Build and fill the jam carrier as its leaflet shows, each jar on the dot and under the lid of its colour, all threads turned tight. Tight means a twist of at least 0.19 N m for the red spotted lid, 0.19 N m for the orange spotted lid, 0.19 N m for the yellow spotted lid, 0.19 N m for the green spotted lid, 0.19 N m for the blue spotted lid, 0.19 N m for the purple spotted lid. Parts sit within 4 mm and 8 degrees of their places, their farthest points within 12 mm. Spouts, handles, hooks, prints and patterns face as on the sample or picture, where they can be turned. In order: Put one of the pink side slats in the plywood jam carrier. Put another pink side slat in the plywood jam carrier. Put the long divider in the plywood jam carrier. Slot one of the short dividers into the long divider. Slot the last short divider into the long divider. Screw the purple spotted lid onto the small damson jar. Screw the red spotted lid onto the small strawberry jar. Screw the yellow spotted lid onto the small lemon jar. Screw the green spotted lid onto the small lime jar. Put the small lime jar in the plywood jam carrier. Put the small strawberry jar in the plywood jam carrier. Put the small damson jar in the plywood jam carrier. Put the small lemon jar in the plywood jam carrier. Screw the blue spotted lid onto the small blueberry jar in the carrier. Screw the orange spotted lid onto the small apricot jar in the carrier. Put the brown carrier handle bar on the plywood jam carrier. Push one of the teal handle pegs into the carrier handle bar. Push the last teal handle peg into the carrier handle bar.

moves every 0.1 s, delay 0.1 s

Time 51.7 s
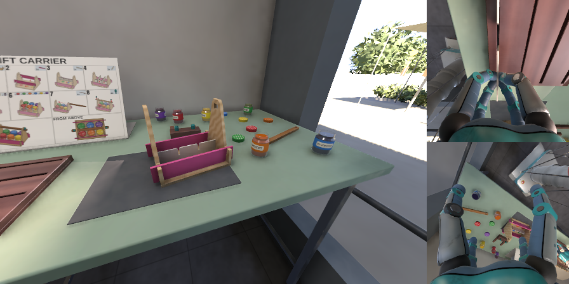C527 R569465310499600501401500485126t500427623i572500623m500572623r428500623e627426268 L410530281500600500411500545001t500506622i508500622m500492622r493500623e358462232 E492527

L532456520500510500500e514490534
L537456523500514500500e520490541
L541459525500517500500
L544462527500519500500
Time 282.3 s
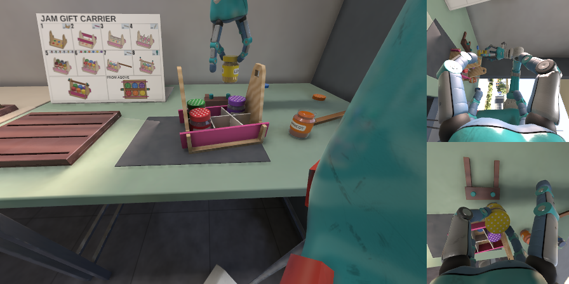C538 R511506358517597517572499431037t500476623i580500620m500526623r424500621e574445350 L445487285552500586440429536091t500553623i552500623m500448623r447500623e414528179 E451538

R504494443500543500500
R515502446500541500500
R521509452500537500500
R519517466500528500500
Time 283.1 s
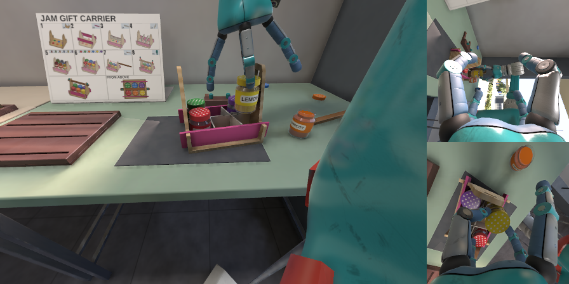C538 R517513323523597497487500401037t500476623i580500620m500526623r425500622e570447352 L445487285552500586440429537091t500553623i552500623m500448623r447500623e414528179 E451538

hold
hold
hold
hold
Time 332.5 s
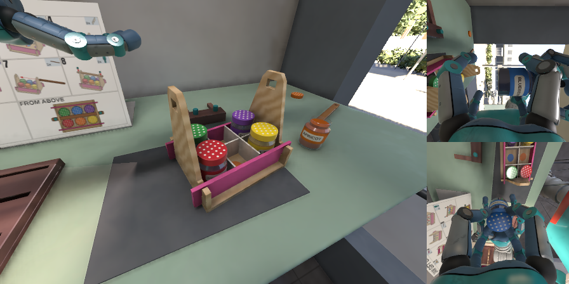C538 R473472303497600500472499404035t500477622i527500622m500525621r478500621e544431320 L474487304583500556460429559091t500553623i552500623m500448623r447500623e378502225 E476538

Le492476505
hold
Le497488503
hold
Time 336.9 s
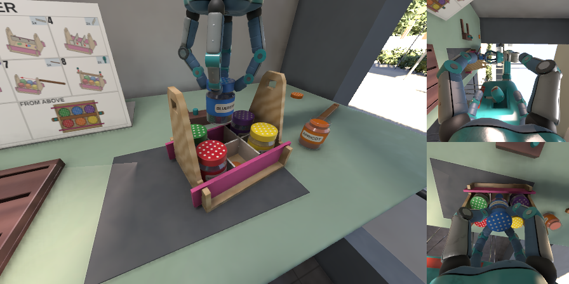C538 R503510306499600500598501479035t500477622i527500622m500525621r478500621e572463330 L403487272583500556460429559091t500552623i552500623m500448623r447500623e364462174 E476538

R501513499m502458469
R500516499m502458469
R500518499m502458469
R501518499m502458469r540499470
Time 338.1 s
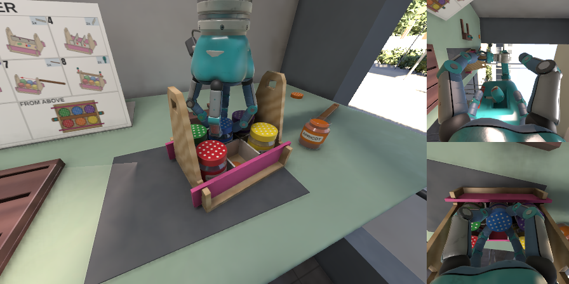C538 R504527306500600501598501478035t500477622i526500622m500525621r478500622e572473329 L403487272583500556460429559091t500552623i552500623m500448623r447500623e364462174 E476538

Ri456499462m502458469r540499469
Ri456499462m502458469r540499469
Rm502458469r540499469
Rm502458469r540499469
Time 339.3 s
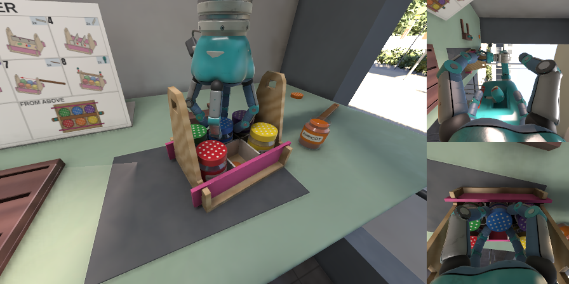C538 R504527306500600501598500478043t500472622i530500622m500529622r475500622e572473329 L403487272583500556460429559091t500552623i552500623m500448623r447500623e364462174 E476538

R500496500r498500500
R500489500t500498500m500501500r496500500
R500478500t500497501i500500501m500502501r495500501
R501465500
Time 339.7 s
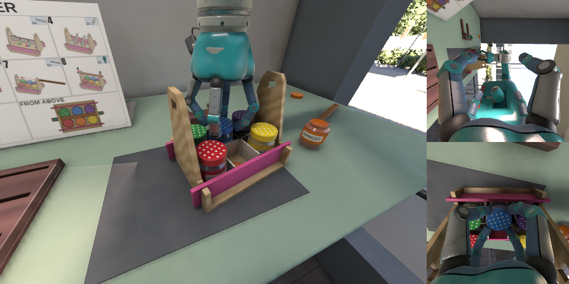C538 R504525306500600501598501478044t500471622i530500622m500529622r473500622e572472329 L403487272583500556460429559091t500552623i552500623m500448623r447500623e364462174 E476538

R504455503500501500500t500495501i504500501m500504501r494500501
R510448509500504500500t500496500m500504500e512466499
R518451518500507500500
R529462529500510500500m500502500
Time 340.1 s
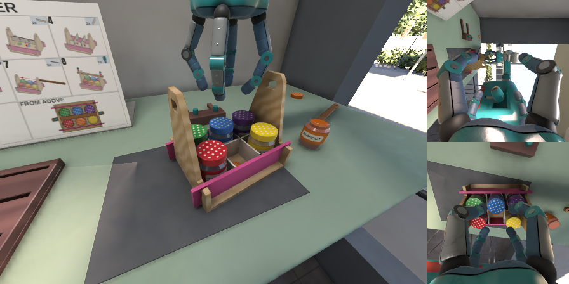C538 R507505309499600502597501474054t500466623i533500623m500533623r466500623e577457329 L403487272583500556460429559091t500552623i552500623m500448623r447500623e364462174 E476538

R537477538499513500500
R542491542499516500500
R543501544500518499500
R543508543500518499500
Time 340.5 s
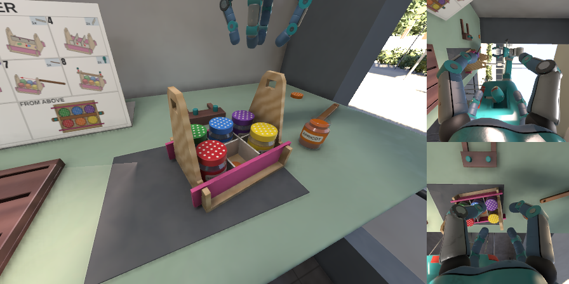C538 R521497324499600501590501457055t500466623i534500623m500534623r466500624e592454325 L403487272583500556460429559091t500552623i552500623m500448623r447500623e364462174 E476538

R543513543500519500500
R542516542501519500500
R542518542501519499500
R541520541501519499500
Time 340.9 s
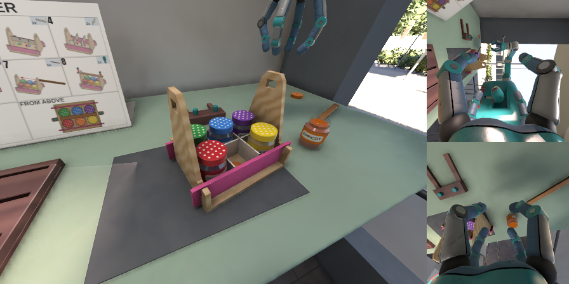C538 R539502343500600500575501433055t500466623i534500623m500534623r466500624e607455319 L403487272583500556460429559091t500552623i552500623m500448623r447500623e364462174 E476538

R540522540500519500500
R540523540500518500500
R540524540501518500500
R540525540501519499500
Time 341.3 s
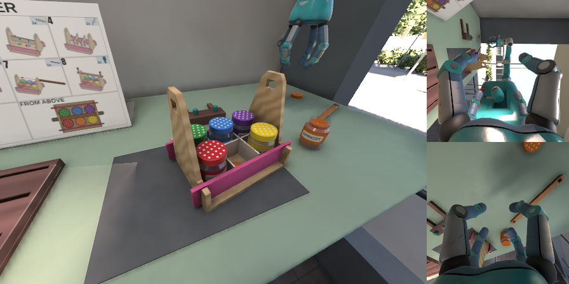C538 R557512361500600500553500415056t500466623i534500623m500534623r466500624e613459315 L403487272583500556460429559091t500552623i552500623m500448623r447500623e364462174 E476538

R539526539500517499500
R536526536500514500500
R532524531501511500500
R526521525501507499500
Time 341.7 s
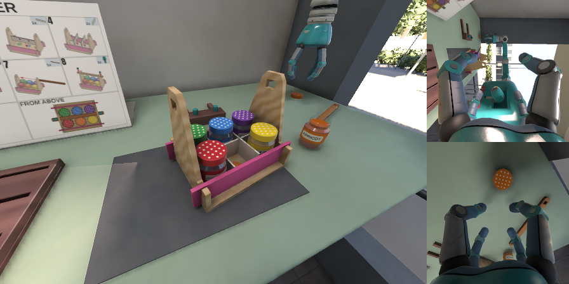C538 R574524378500600499530499404056t500466623i534500623m500534623r466500624e611464317 L403487272583500556460429559091t500552623i552500623m500448623r447500623e364462174 E476538

R517518516501504499500
R507514507
R502509502
hold
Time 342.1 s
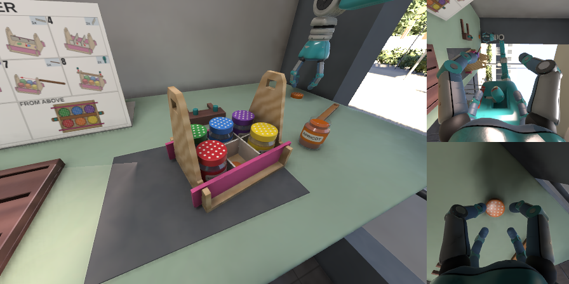C538 R581532386500600500522500403056t500466623i534500623m500534623r466500624e607469319 L403487272583500556460429559091t500552623i552500623m500448623r447500623e364462174 E476538

hold
hold
R500500500
R500502500
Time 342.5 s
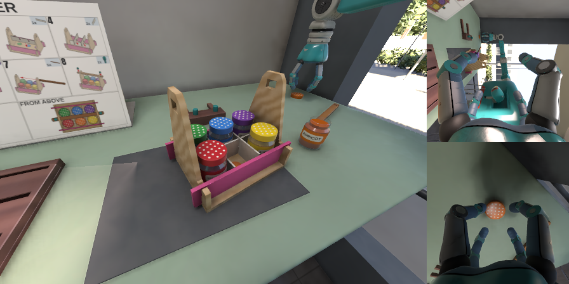C538 R581533386501600500522500403056t500466623i534500623m500534623r466500624e607470319 L403487272583500556460429559091t500552623i552500623m500448623r447500623e364462174 E476538

R499505501
R499507502500500501500
R498510502
R498511501
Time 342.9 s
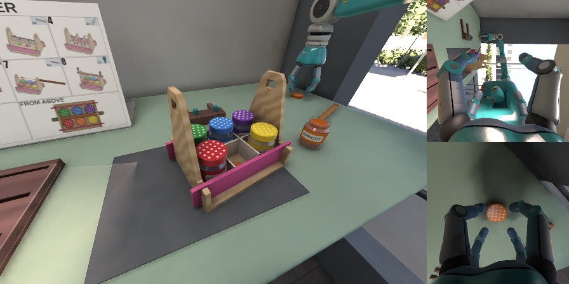C538 R581536387500600500522500403056t500466623i534500623m500534623r466500624e606471320 L403487272583500556460429559091t500552623i552500623m500448623r447500623e364462174 E476538

R499511500
R500509500t500504500i495500500m500496500r505500500
R501506499t500505500m500495500r506500500
R501503499t500505500i495500500r506500500
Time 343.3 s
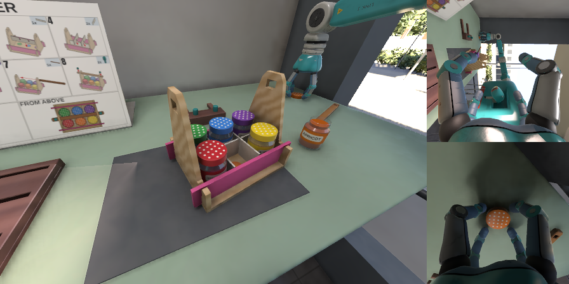C538 R580541388500600500522500403054t500466623i533500623m500534623r466500624e604474320 L403487272583500556460429559091t500552623i552500623m500448623r447500623e364462174 E476538

Rt500505500i494500500m500495500r506500500
Rt500505500i495500500m500495500r506500500
Rt500505500i494500500m500495500r506500500
Rt500499500i497500500m500499500r506500500
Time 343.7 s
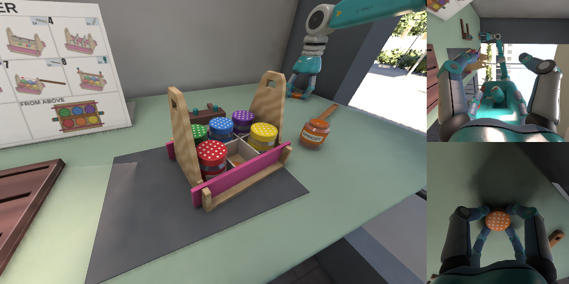C538 R580542388499600500522501403042t500473623i527500623m500528623r472500623e604474320 L403487272583500556460429559091t500552623i552500623m500448623r447500623e364462174 E476538

Rt500513495i480500492m500481492r519500492
Rt500526486i464500478m500464479r536500478
Rt500534477i455500463m500456465r544500463
R500500499m500457466r543500465
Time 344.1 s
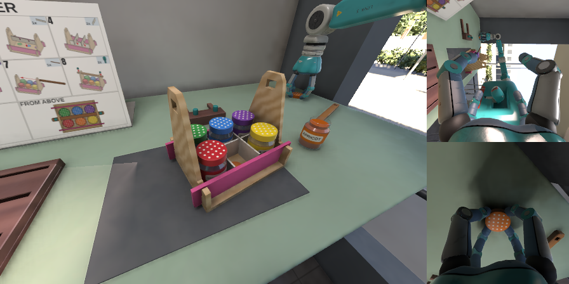C538 R581542388500600500522501403036t500475622i524500623m500525622r475500623e604474320 L403487272583500556460429559091t500552623i552500623m500448623r447500623e364462174 E476538

R500495498t500532479i458500466
R498489494500498500500r544500465
R494483484500493500500e515485493
R490481471500488500500
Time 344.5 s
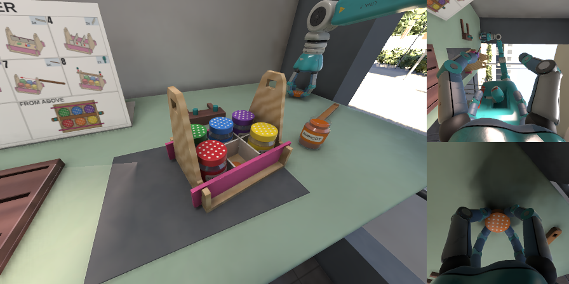C538 R580539386500600500525501403036t500476622i523500622m500525622r475500623e605473320 L403487272583500556460429559091t500552623i552500623m500448623r447500623e364462174 E476538

R486479458499481500500
R483479449499474501500
R481480444499470501500
R480480442499469501500
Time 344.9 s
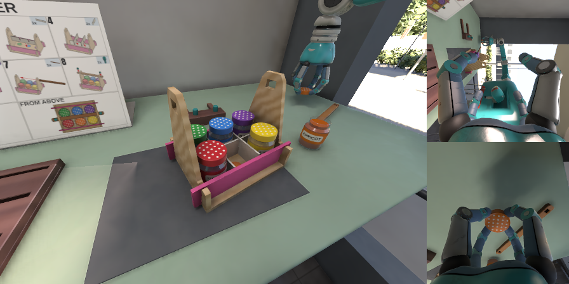C538 R573531367500600500554500416036t500476622i523500622m500525622r475500623e617465313 L403487272583500556460429559091t500552623i552500623m500448623r447500623e364462174 E476538

R480481443500469501500
R480482443500469500500
R480483443499468500500
R479484443499468501500
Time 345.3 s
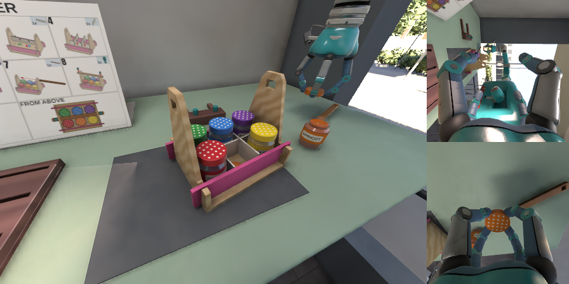C538 R565524342500600501587500450036t500476622i523500622m500525622r475500623e624457305 L403487272583500556460429559091t500552623i552500623m500448623r447500623e364462174 E476538

R481487447499470501500
R483489452499473500500
R486494461499479500500
R490499472499486501500
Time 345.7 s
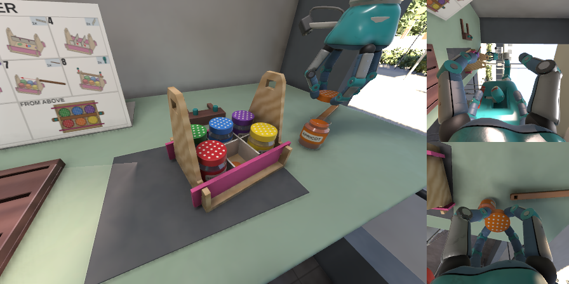C538 R557519320500600500600500491036t500476622i523500622m500525622r475500623e626453302 L403487272583500556460429559091t500552623i552500623m500448623r447500623e364462174 E476538

R495504484499492501500
R498506493
R499504498
R500501499i459500467m499457467r544500464
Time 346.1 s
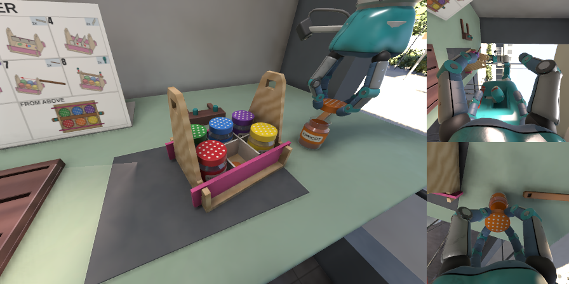C538 R555521314500600499600500501036t500476622i523500622m500525622r475500623e625455303 L403487272583500556460429559091t500552623i552500623m500448623r447500623e364462174 E476538

hold
Rm499457467
Rm499457467
Rm499457467
R500499500m499457467
R500501501m499457467
R500504501499500499500m498457467
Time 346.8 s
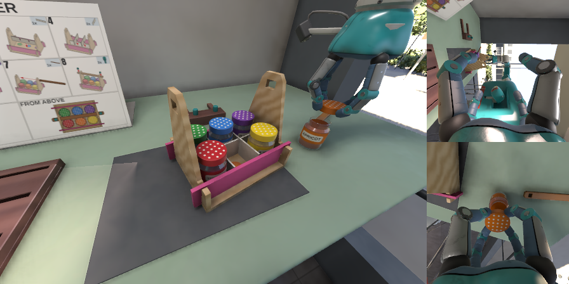C538 R555521314500600499600500501036t500476622i523500622m500525622r475500623e625455304 L403487272583500556460429559091t500552623i552500623m500448623r447500623e364462174 E476538

R499507502m498457467
R499510503498500499500m498457467
R499511502498500499500m498457467e497506505
R499511501m498457467e495504505
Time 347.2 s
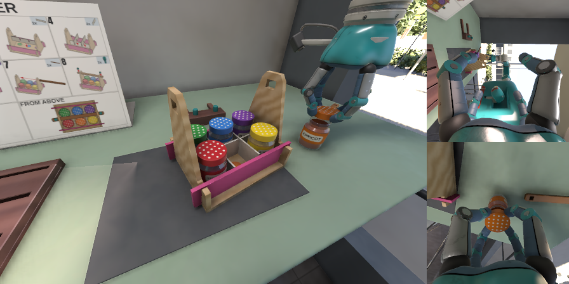C538 R554525315501600497600499501036t500476622i523500622m500525622r475500623e624458305 L403487272583500556460429559091t500552623i552500623m500448623r447500623e364462174 E476538

R500509501500501500500m498457467e499504502
R501508500500504500500m498457467
R501507500500514500500m498457467
R502507499499524500500i459500469m498457468
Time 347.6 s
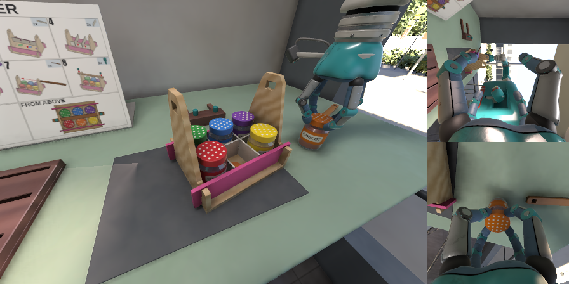C538 R554529316501600497600499496035t500476622i523500621m500525622r475500623e623460307 L403487272583500556460429559091t500552623i552500623m500448623r447500623e364462175 E476538

R503509499499535500500m498457467
R503510498499542499500i459500467r544500465
R504510498499546499500
R504510498499549499500
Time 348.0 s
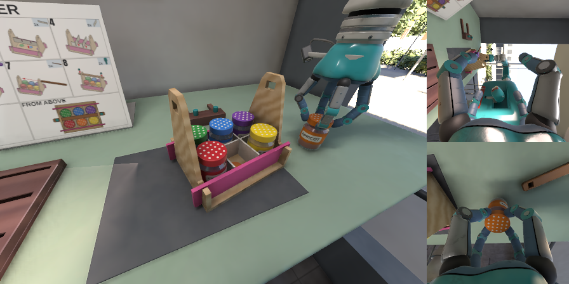C538 R554530316498600497584500445035t500476622i522500621m500525622r474500623e625460306 L403488272583500556460429558091t500552623i552500623m500448623r447500623e364462175 E476538

R504510497499550499500
R503510497498549499500e501500499
R503510497498550499500e502501499
R503510497498550499500
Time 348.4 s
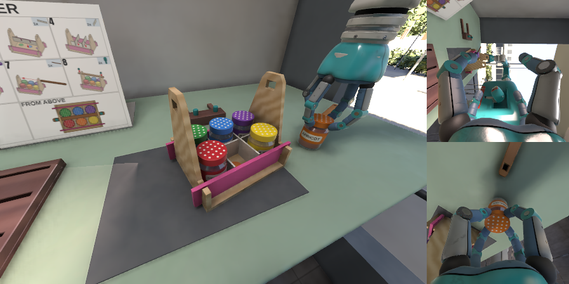C538 R555529316496600499525500403035t500476622i522500621m500525621r474500623e626458304 L403487272583500556460429558091t500552623i552500623m500448623r447500623e364462175 E476538

R503510496499549499500
R502509496499549499500
R502509497498550499500
R502509497498550500500
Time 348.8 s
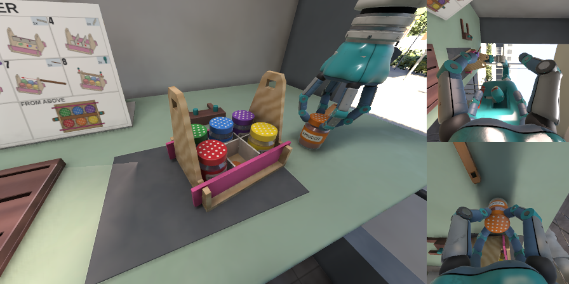C538 R555529315496600502454500411035t500476622i522500621m500525621r474500623e627458303 L403487272583500556460429558091t500552623i552500623m500448623r447500623e365462175 E476538

R501509497498548500500
R501509497498545499500e497506504
R501509497499534499500
R501509498499523500500
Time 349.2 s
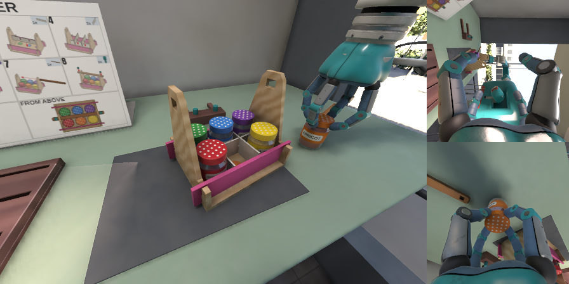C538 R555529315497600504409499459035t500476621i522500621m500525621r474500623e626459304 L403487272583500556460429559091t500552623i552500623m500448623r447500623e364461175 E476538

R502509498498512500500
hold
hold
R502503498 L506499503
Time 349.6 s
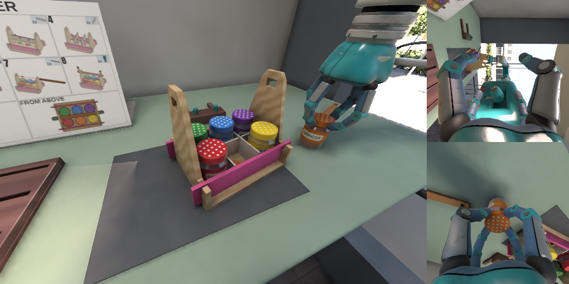C538 R555529315498600505404499473035t500476621i522500621m500525621r474500623e626459304 L403487272583500556460429558091t500552623i552500623m500448623r447500623e365461175 E476538

R501497499 L513499506
R496489505499497500500 L523499511
R489480512500491501500 L533499514e496509513
R480474520500480501500 L544499518
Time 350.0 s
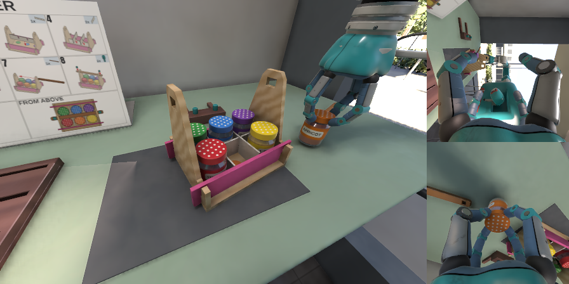C538 R553526316498600503405499469035t500476622i522500621m500525622r474500623e625459304 L410487275583500556460429559091t500553623i552500623m500448623r447500623e364463176 E476538

R471471527500470500500 L552499522
R464467530500459500500 L556499525
R460465528500451501500 L557499525
R458464521500447501500 L558499524
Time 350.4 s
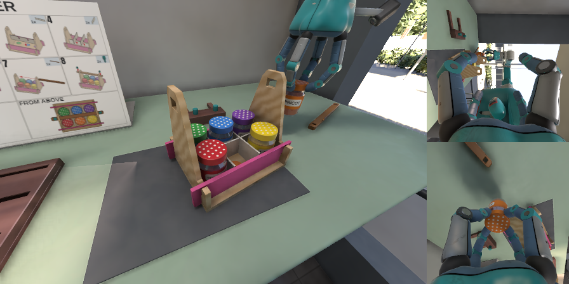C538 R540513327496600501432498427035t500476622i522500621m500525622r474500623e616460313 L433487286583500556460430559091t500552623i552500623m500448623r447500623e362473187 E476538

R457463516501446501500 L557498524
R455461509501446501500e451491523 L556498524
R454461502500445500500 L554499523
R454462494500445500500e449482514 L547499519
